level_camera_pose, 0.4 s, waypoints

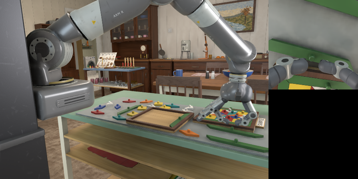R 383 312 783, -5 100 2, -91 -6 42, 17, tips 0 -21 158, 30 125 157, 0 19 160, -30 125 157. Base. Camera 357, -1 19 98, 100 4 0
R596578446495600502409494542017t500500500i500500500m500500500r500500500 B500500500

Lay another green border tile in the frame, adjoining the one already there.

R596581446495600502410494542007t500506500i500500499m500495500r500500499 B500500501
